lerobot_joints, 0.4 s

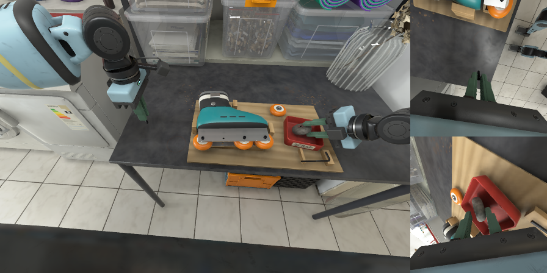R joints 76 68 -52 105 81 -46 -102, 576 -324 781, 51 44 -74, -56 -48 -67, 31. L joints 127 43 -90 103 94 -92 151, 519 204 873, -1 0 -100, -100 0 1, 9. Torso joints 317. Base. Camera 215 5 1207, 58 4 -81, 7 -100 0
{"right_j1.pos": 75.9, "right_j2.pos": 67.7, "right_j3.pos": -51.7, "right_j4.pos": 104.8, "right_j5.pos": 80.8, "right_j6.pos": -46.2, "right_j7.pos": -101.9, "right_grip.pos": 28, "left_j1.pos": 127.0, "left_j2.pos": 42.9, "left_j3.pos": -90.0, "left_j4.pos": 103.2, "left_j5.pos": 94.0, "left_j6.pos": -92.0, "left_j7.pos": 150.7, "left_grip.pos": 8, "t1.pos": 317.0, "forward.pos": 0.0, "left.pos": 0.0, "turn_left.pos": 0.0}

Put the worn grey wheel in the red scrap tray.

{"right_j1.pos": 75.9, "right_j2.pos": 68.1, "right_j3.pos": -51.5, "right_j4.pos": 105.1, "right_j5.pos": 81.0, "right_j6.pos": -46.4, "right_j7.pos": -101.8, "right_grip.pos": 33, "left_j1.pos": 127.0, "left_j2.pos": 42.9, "left_j3.pos": -90.0, "left_j4.pos": 103.2, "left_j5.pos": 93.9, "left_j6.pos": -92.0, "left_j7.pos": 150.7, "left_grip.pos": 0, "t1.pos": 317.0, "forward.pos": -0.1, "left.pos": -0.2, "turn_left.pos": 0.0}
